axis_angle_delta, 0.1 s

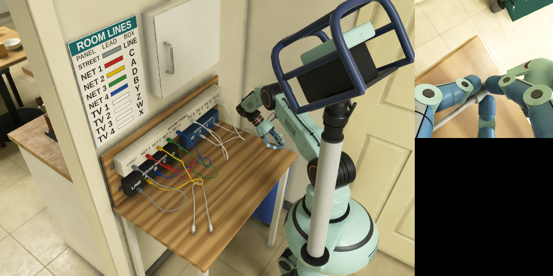R 317 -349 49, -79 -8 -61, -35 86 36, 9, tips 0 -12 147, 9 5 146, -11 10 144. Base. Camera -186 913 1200, 46 -61 -64, -80 -60 -1

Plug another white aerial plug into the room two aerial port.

position: 1.6 0.2 1.8; rotation: 0.08 -0.38 -0.92 4.2; gripper: 0.0; thumb: 0.0 0.8 -0.4; index: 0.0 0.0 0.0; middle: 0.6 -1.2 -0.6
